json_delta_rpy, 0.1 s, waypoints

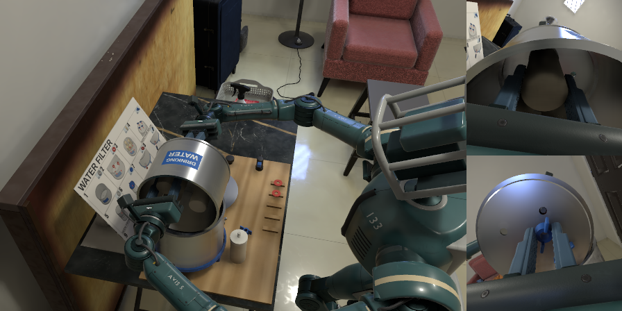R 598 -143 1058, 9 98 20, 96 -3 -29, 20. L 605 14 1079, 2 -100 3, -91 -1 40, 46. Base. Camera 333 682 1836, 12 -72 -69, -98 -20 3

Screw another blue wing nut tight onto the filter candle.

{"right": {"position": {"x": 7.0, "y": -1.4, "z": 12.0}, "rotation": {"roll": -9.8, "pitch": 0.5, "yaw": 4.4}, "grip": 0.00}, "left": {"position": {"x": 0.0, "y": -10.4, "z": -0.1}, "rotation": {"roll": -0.1, "pitch": 0.0, "yaw": 0.0}, "grip": 0.33}, "base": {"forward": -0.5, "left": -0.4, "turn_left": 0.0}}
